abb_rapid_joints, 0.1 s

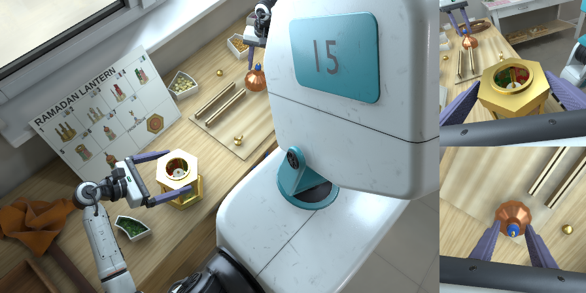R joints 88 53 -102 60 -84 78 -113, 545 -465 99, 0 0 -100, 87 49 0, 50. L joints 23 26 -19 94 -83 91 -72, 404 59 140, -20 -89 -42, -98 22 0, 128. Torso joints 387. Base. Camera 18 248 978, 37 -35 -86, -69 -72 0
T_ROB_R: MoveAbsJ [88.1,53.1,-102.2,59.9,-84.1,77.6,-113.3], vmax, fine, tool0;
T_ROB_R: g_MoveTo 50.4;
T_ROB_L: MoveAbsJ [22.5,26.3,-18.5,93.8,-83.5,91.2,-72.0], vmax, fine, tool0;
T_ROB_L: g_MoveTo 128.0;
Set_torso [386.7];
Set_base [0.0,0.0,0.0];

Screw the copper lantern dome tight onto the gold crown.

T_ROB_R: MoveAbsJ [87.1,52.9,-102.2,59.6,-84.2,76.7,-113.4], vmax, fine, tool0;
T_ROB_L: MoveAbsJ [21.9,25.0,-19.5,94.5,-85.0,90.0,-71.5], vmax, fine, tool0;
Set_torso [385.9];
